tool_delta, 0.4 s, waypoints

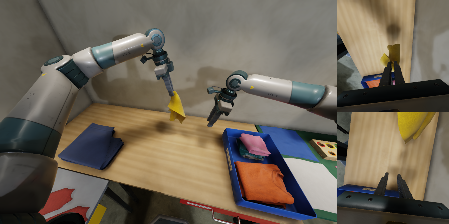R 235 459 441, -17 98 4, 20 0 98, 32. L 18 321 529, 29 96 2, 16 -7 98, 10. Base. Camera 672, 0 65 76, 100 0 0

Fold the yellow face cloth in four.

L500500500500500500490 B500500500
